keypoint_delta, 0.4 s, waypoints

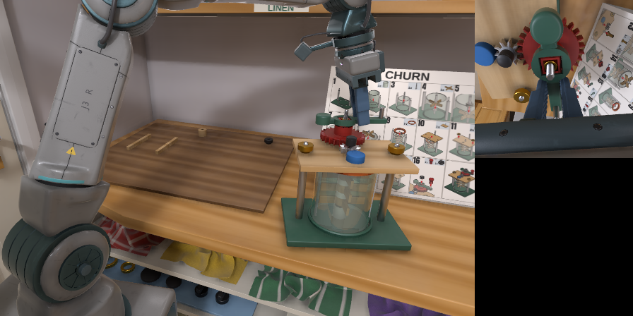R 235 181 582, 25 97 -2, 4 1 100, 16. Base. Camera 390, 0 42 91, 100 0 0

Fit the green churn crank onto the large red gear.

R500503500500500516499500486 B500500500
